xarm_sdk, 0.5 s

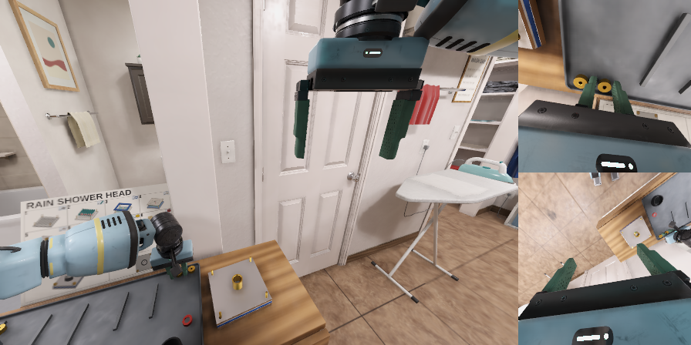R 419 -106 487, 0 0 -100, 0 100 0, 110. L 588 286 20, 14 6 -99, -37 93 0, 29. Base. Camera 181 3 543, 93 3 -36, 3 -100 0
right.set_servo_cartesian([418.7, -106.3, 486.7, 179.9, 0.1, -180.0])
right.set_gripper_position(850)
left.set_servo_cartesian([587.8, 286.0, 20.0, 179.7, 8.7, -158.5])
left.set_gripper_position(225)
base.move(0.0, 0.0, 0.0)

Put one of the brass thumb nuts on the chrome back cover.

right.set_servo_cartesian([418.5, -106.4, 486.9, 179.9, 0.1, -180.0])
left.set_servo_cartesian([587.6, 285.2, 35.6, 179.9, 9.1, -158.5])
left.set_gripper_position(0)
